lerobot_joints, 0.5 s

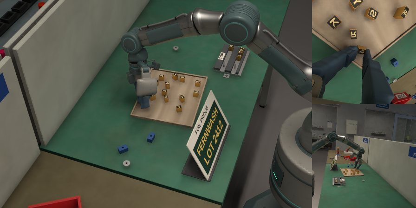R joints 19 47 71 14 73 -45, 646 -147 27, -11 28 -95, -33 89 30, 18. Torso joints 39. Base. Camera 547 1064 1225, 3 -71 -70, -100 -2 -3
{"j1.pos": 18.6, "j2.pos": 47.4, "j3.pos": 71.1, "j4.pos": 13.9, "j5.pos": 73.0, "j6.pos": -44.6, "grip.pos": 20, "t1.pos": 38.9, "forward.pos": 0.0, "left.pos": 0.0, "turn_left.pos": 0.0}

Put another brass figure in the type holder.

{"j1.pos": 19.0, "j2.pos": 44.9, "j3.pos": 70.3, "j4.pos": 13.2, "j5.pos": 76.6, "j6.pos": -45.9, "grip.pos": 12, "t1.pos": 38.9, "forward.pos": 0.0, "left.pos": 0.0, "turn_left.pos": 0.0}
